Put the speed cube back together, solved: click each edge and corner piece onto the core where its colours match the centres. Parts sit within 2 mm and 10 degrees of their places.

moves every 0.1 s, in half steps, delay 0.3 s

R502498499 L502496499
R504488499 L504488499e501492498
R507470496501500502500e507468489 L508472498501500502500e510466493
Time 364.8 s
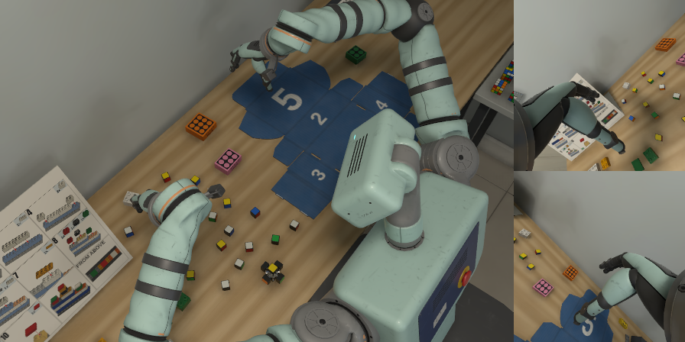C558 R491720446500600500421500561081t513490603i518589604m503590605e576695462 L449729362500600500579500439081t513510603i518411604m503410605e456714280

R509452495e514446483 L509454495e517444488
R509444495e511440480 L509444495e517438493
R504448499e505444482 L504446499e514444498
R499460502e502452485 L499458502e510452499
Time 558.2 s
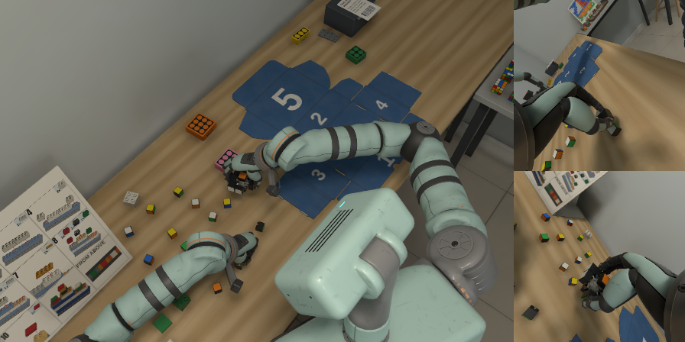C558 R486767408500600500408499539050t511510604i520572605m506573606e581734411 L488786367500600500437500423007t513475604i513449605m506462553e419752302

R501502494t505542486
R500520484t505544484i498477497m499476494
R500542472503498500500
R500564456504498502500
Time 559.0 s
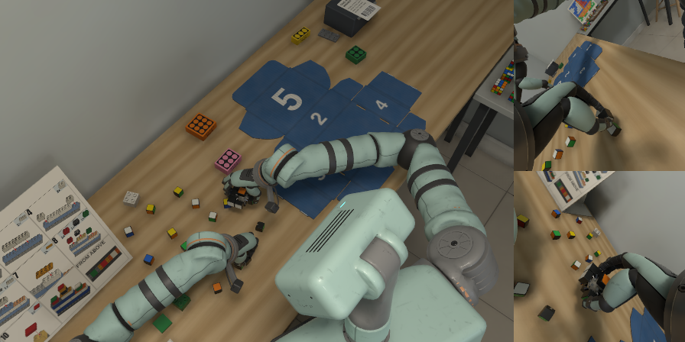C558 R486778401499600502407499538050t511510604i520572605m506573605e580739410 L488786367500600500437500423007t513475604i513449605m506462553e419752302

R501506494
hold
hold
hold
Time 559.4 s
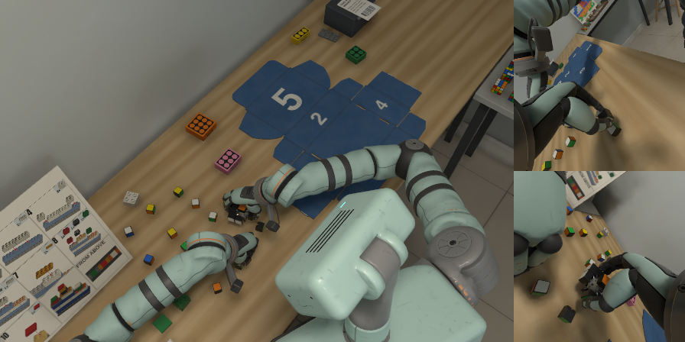C558 R486785397499600503407498536050t512510604i520572605m505573605e580746408 L488786367500600500437500423007t513475604i513449605m506462553e419752302

R507508496
R512518496500498500500
R521520494500496500500
R526520491
R524514491
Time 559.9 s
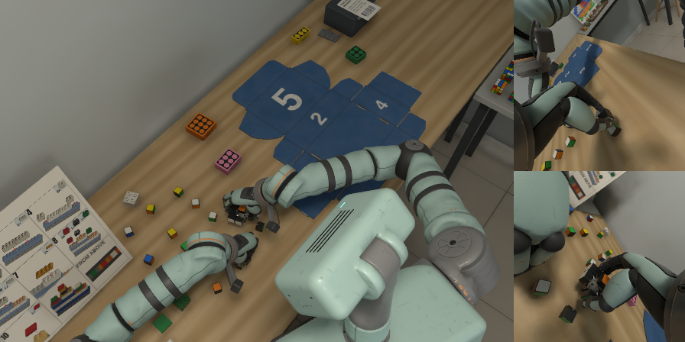C558 R486787396499600503407498536050t512510604i520572605m505573605e580747408 L488786367500600500437500423007t513475604i513449605m506462553e419752302

R519506492
R515500493501500504500
R512498496503500510500
R513494494509500524500t504546482
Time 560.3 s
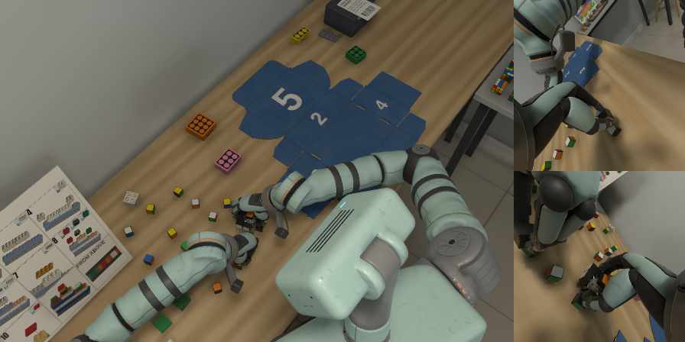C558 R491791395499600503406498535050t512510604i520572605m505573605e585750407 L489786367500600500437500423007t513475604i513449605m506462553e419752302

R518492493513500535500
R524492491517500546500
R524494491518500550500t505544483
R522496489518500547500e573556441
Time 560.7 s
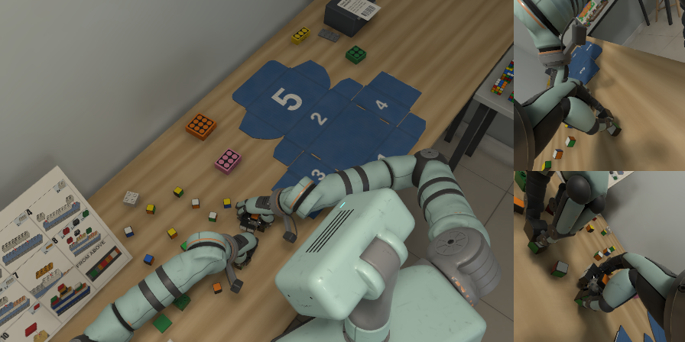C558 R493791394489599506407488534050t512510604i520572605m505573605e591753405 L488786367500600500436500423007t513475604i513449605m506462553e419752302

R521498491516500541500e560550441
R512500493510500528500e537536454
R506502495504500512500
R503502497
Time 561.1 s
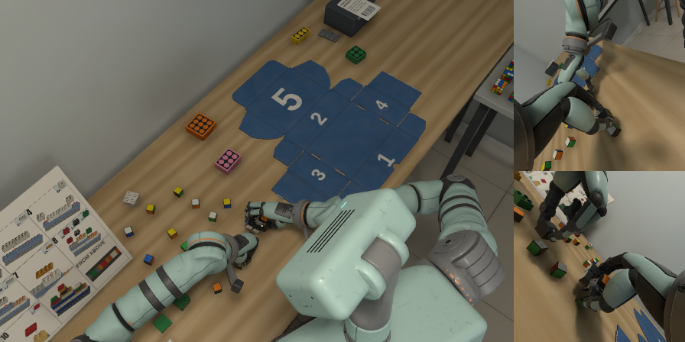C558 R497790393456588518418453531050t511510604i520572605m505573605e608765395 L489786367500600500437500423007t513475604i513449605m506462553e419752302

hold
hold
R502510499
R503518500500502500500
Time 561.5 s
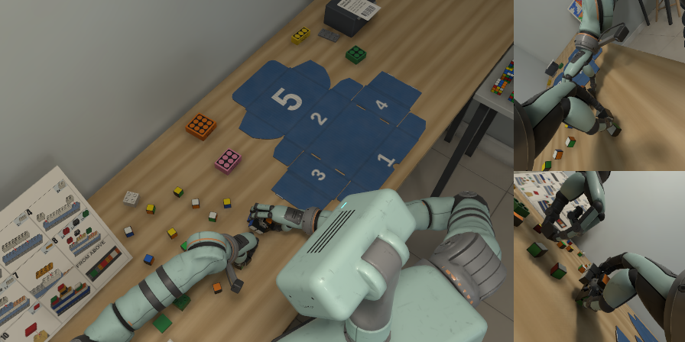C558 R499790392445581522424441528050t511510604i520573605m505573605e613769388 L489786367500600500437500423007t513475604i513449605m506462553e419752302

R504522499500502500500
R503524500t507544481i498470494m500470491
R501524502t507544481i498468494m500467491
Rm499466491
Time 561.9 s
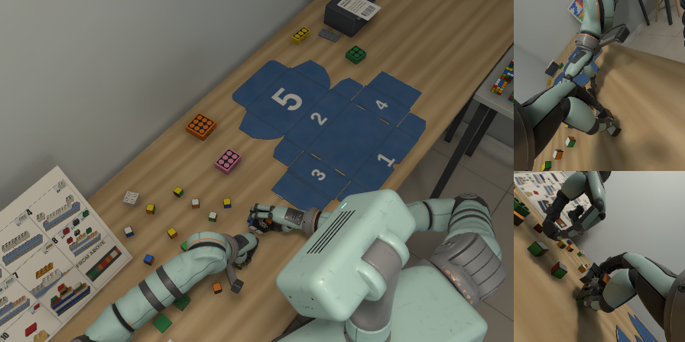C558 R499790392445580522425440528050t511512604i520574605m505575605e614770387 L489786367500600500437500423007t513475604i513449605m506462553e419752302

hold
hold
hold
R501522502
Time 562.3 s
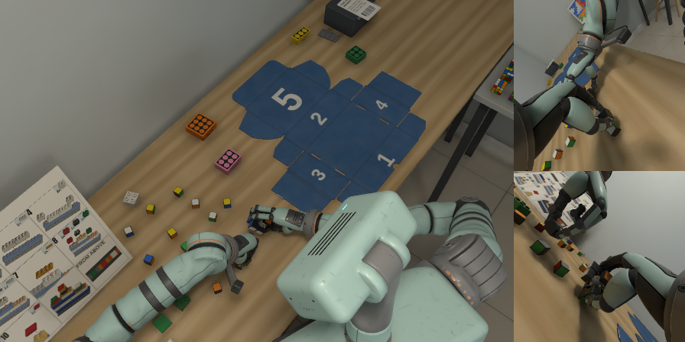C558 R499791392444580523425440528050t510516603i521577605m507578605e614771386 L489786367500600500437500423007t513475604i513449605m506462553e419752302

R501524502
hold
hold
R501518502
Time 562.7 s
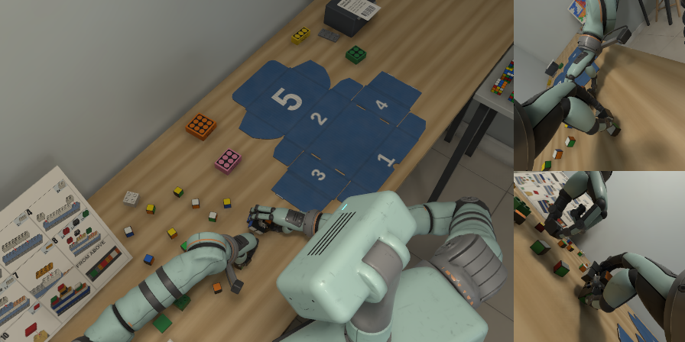C558 R499791392444580523425440528050t510516603i520577605m506578605e614771386 L489786367500600500437500423007t513475604i513449605m506462553e419752302

R500514503
R497506503
R496494501498500494500 Li502511497
R491478505494500487500
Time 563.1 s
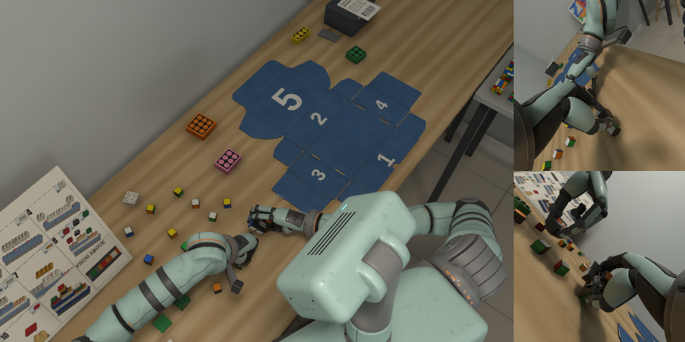C558 R499791392444580523425440528050t510516603i520577605m506578605e614771386 L489786367500600500437500423007t513475604i513449605m506462553e419752302

R485464507491500476500t507545480i498469495m499468491
R483452517487500465500t506546480i498472495m499472491
R484450531482500455500t505544483i498475496m499474493
R486458553481502451500t505541485i498476497m498475494
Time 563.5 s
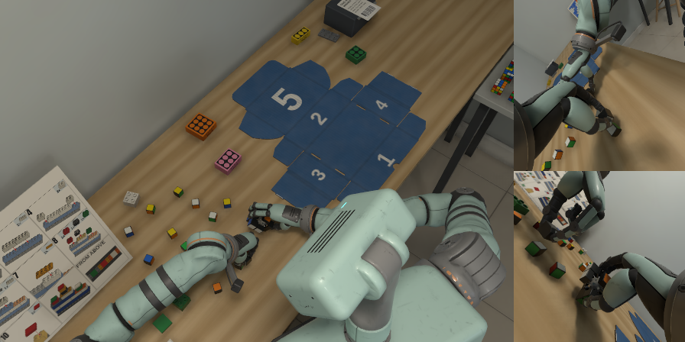C558 R498788393451585520421447530050t511511604i520573605m506574606e612768390 L489786368500600500437500423007t513475604i514449606m506462553e419752302

R489472569479504452500t505540486i498478497m498477494
R491480562481504461500t504538487
R494484543486504473500t504538488m499478495
R498488520493502485500
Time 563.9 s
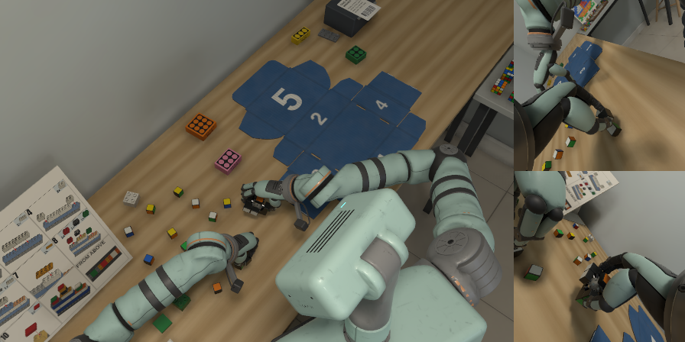C558 R495780402482598509409480536050t511511604i520573605m506573606e598748406 L489786367500600500437500423007t513475604i514449606m506462553e419752302

R500494503t505541485m499477494
Rt505542485
Rt505543484
R501500494t505546482i498475496m499475493
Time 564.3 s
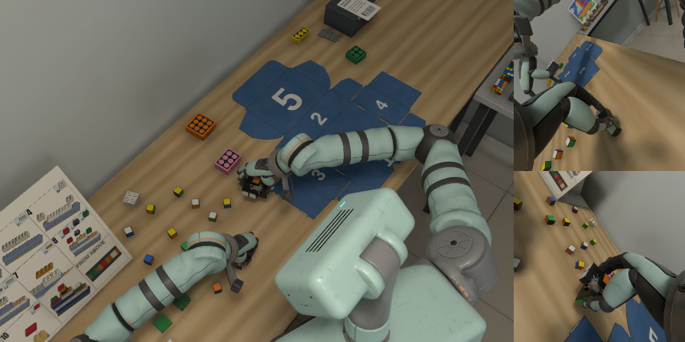C558 R494778410500600500408500539050t511510604i520573605m506573606e590736411 L488786367500600500437500423007t513475604i514449606m506462553e419752302

R501512476501502502500
R503524453504504502500t503536489i499481498m500480496
R504538432505504503500t501513498i500494500m500493499
R503548425507504505500t501499500i500501500m500501500
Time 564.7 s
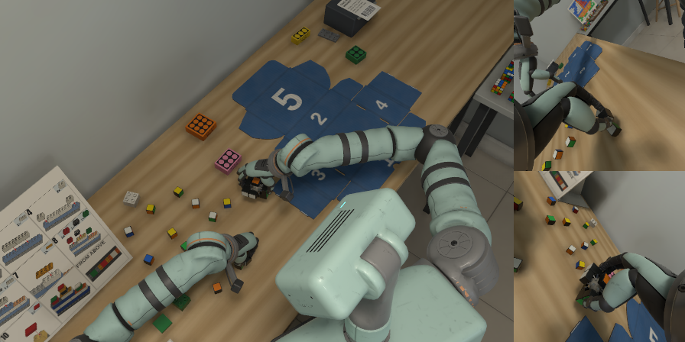C558 R494779410500600501408500539050t511511604i520573605m505573606e590736411 L488786367500600500437500423007t513475604i514449606m506462553e419752302

R501544445t501499500i500502500
R502534470503502500500t501499500i500502500m500502500
R501522489t500499500i500502500m500502500
R500510497500500500500t500495500i500505500m500506500
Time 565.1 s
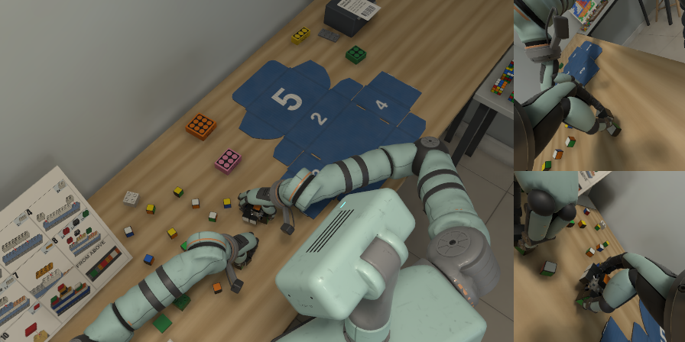C558 R495788396497600505409496542054t511508604i520574605m506575606e588745409 L489786367500600500437500423007t513475604i514449606m506462553e419752302

R502502499496500501500t501489500i500509500m500509500
R503498500490498503500t501492500i500506500m500506500 Lt502488497i501512496
R503496503476498509500t501496500i500501500m500502500
R504498505461498516500t501501500i500497500m500498499
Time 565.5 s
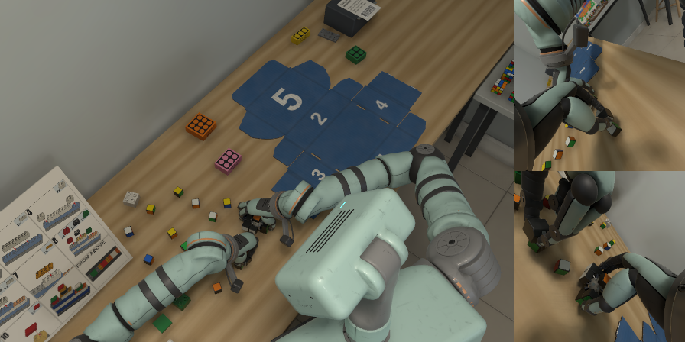C558 R495793394497600505410495542061t511505604i520578605m506579606e587749407 L488786367500600500437500423007t513475604i514449606m506462553e419752302

R504498507454496519500i500496500m500496499
R505498509450496520500i500497500m500496500
R504498507447496520500
R502498509450498520500t500504500i500497500m500497500
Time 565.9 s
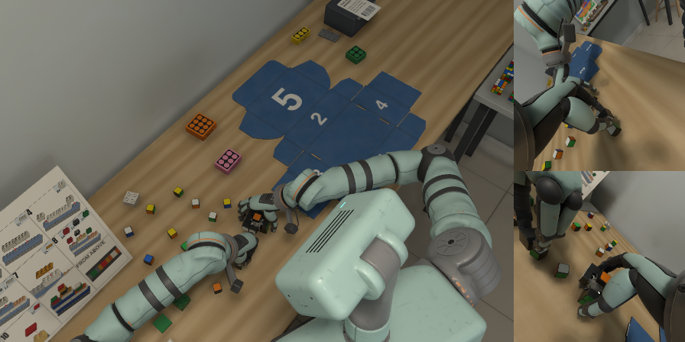C558 R495793394489598483409497541069t512499604i520581605m506582605e593749407 L488786367500600500437500423007t514475605i513449606m506462553e419752302

R501498507455498518500t500509500i500492500m500492500
R501498504464498516500t500513500i500488500m500488500
R501498502478500511500t500512500i500488500m500488500
R500498497488500504500i500497500m500498500
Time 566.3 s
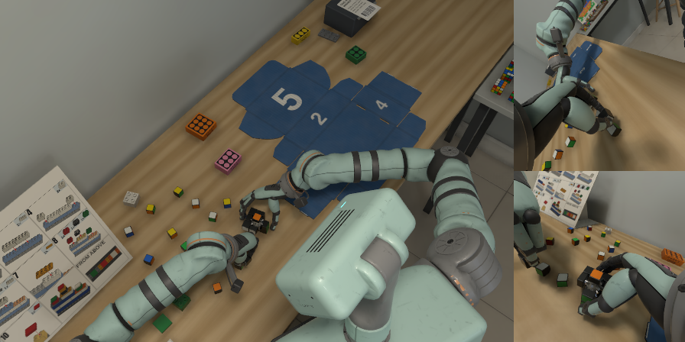C558 R495792395477582447408500540063t513502604i520577605m506578605e600749405 L489786367500600500437500423007t514475605i513449606m506462553e419752302

Rt502530495i499489499m499490498
Rt505547484i498479496m499481494
R502490499t506550480i498475495m499476492
R503482500t506550478i498471493m499473491 L501496502
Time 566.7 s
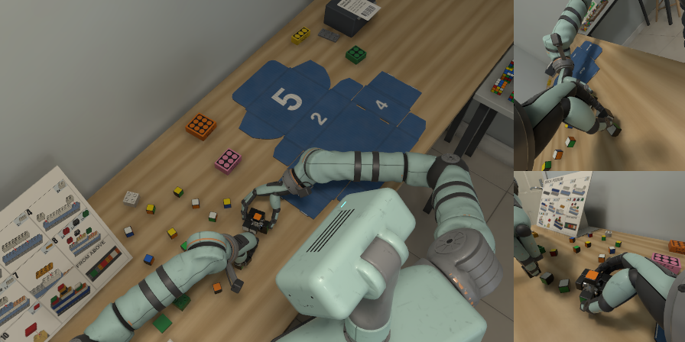C558 R495792395472571435408500539053t512506604i520571605m506571606e601754403 L489786367500600500437500423007t514475605i513449606m506462553e419752302

R506466508500504500500 L514496520
R512452524500510500500 L528496541
R526452557500520500500 L542502567
R536460579500530500500t505547481i497473495m500475493 L550512583
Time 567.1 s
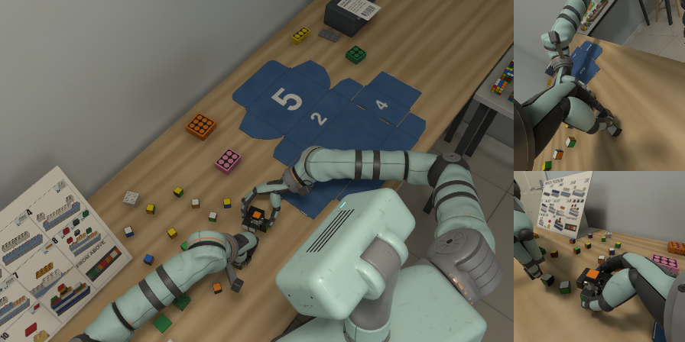C558 R495790396472571435408500540050t513509605i520572605m505572605e601753404 L489786368500600500437500423007t514475605i513449606m506462553e419752302

R535472575500530500500t504544484i498475495m500477493 L544526573501498502500
R525480557500522500500t504540487i498477496m500479494 L530536550503496500500t500491497i501509497
R511488527500512500500t503538489i498479497m499480495 L513536526t500497499i500503499
Rt503537489i498480497m499481495 L502528509502496499500t500501500i500499500
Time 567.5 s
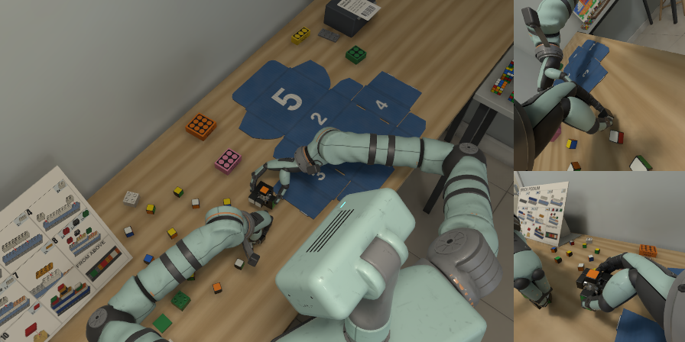C558 R500781410461571441417500555050t513509604i520571605m505572605e607745405 L498788384500600499437499423007t514475605i513449606m506462553e427754316

Rt503535490m499482495 L500516500t500501500i500499500
Rt503535491m500482496 L500506497t500502500i500498500
Rt504539488i499478497m500480495 L500500497t501502500i500498500
Rt504544485i498476496m499478494 Lt500506500i499493500m500500501
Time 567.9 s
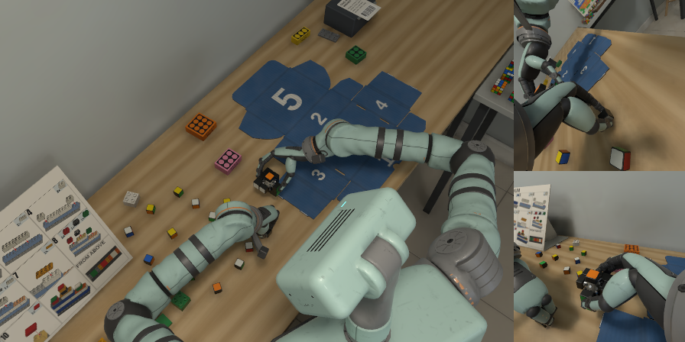C558 R502779415456570444421500562050t512509604i520571605m505572605e611743405 L500796389500600500439500421009t513476605i513447606m506462553e433758321

Rt505546483i498475495m499477493 Lt500506500i500492499m500500503
Rt505548481i497473495m499475493 Lt499504500i500494499m500501504
Lm500501506
Lm500501506
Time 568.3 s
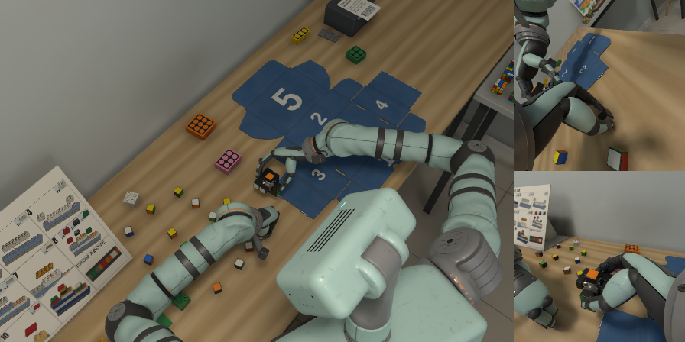C558 R502779415456570444421500562050t512509604i520571605m505571605e611743405 L501796389500600500439500421015t514480605i512443606m506462553e434759320

Li500501500
Rt505547482i499474495m499477493 L497496497i500501500m500500503
Rt505546483i499475495 Lt500499500
Rt505545484i499476495m500478494
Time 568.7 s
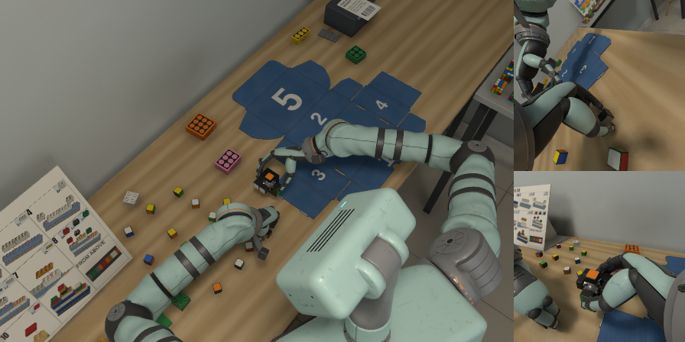C558 R502779415456570444421500562050t512509604i519571605m505571605e611743405 L501796389500600500439500421019t513483605i513439605m506464560e434759320

Rt504543485i498477496m500479494 L500498497
Rt504543486
Rt504541486i498478496m499480494
Rt504541487m499480495
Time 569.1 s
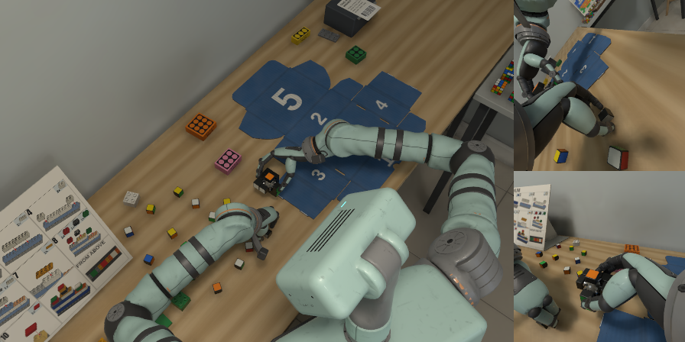C558 R502779415456570444421500562050t512509604i520571605m506571605e611743405 L500796389500600500439500421018t513482605i513439605m506464562e433759320

L500486497
L500470497
R504504489 L490458498503496503500
R514516473 L473454499504490507500
R519524464 L445460499507478512500e476480486
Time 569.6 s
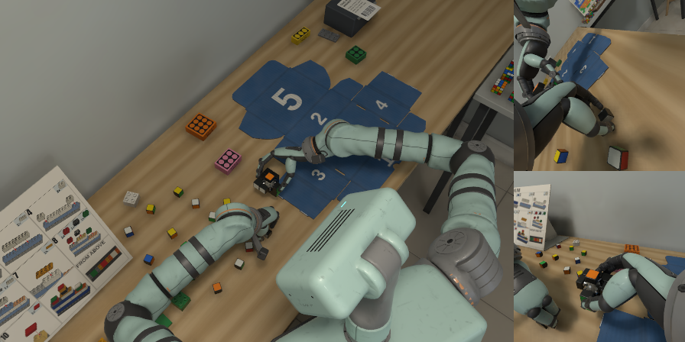C558 R502779415456570444421500562050t512508604i520571605m505571605e611743405 L500795389500600500439500421018t513482605i513439605m506464562e433758320

R516524466 L416476499511466520500
R511516476 L398488498512458524500
R506508485 L392492500511454527500
L390496502508454529500
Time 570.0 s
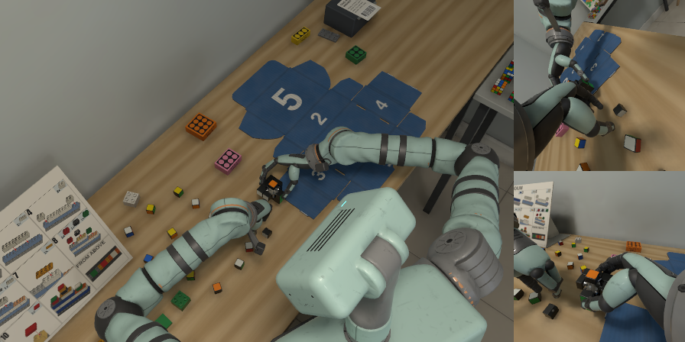C558 R505783411456570444421500562050t512508604i520571605m505571605e614744403 L494787390494600503446499416018t513482605i513439605m506464562e429753320

R500498497 L389498503506456529500
L389498503504454530500
L389498503502454532500
L392500503500456531500
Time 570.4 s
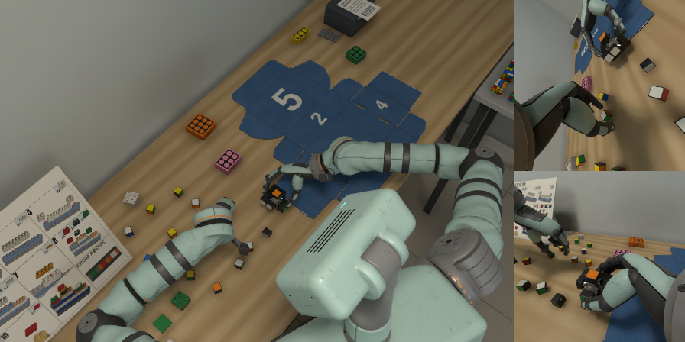C558 R507786408456571444421500562050t512508604i520571605m505571605e616745402 L469785390474596505477499403018t513482605i513439605m506464562e423750313

L392504503496454529500
L393504505494456528500
L401504506493460526500
L424504502494470521500
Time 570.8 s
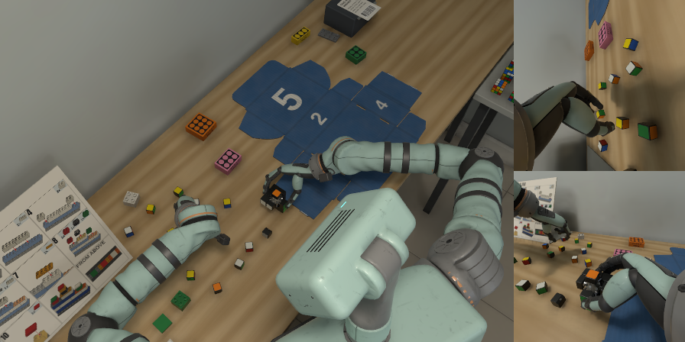C558 R507786408456571444421500562050t512508604i520571605m505571605e616745402 L444785391453588494511499401018t513482605i513439605m506464562e421748311

L453500499497484513500
L477498498499492506500
L490498498
L496498498
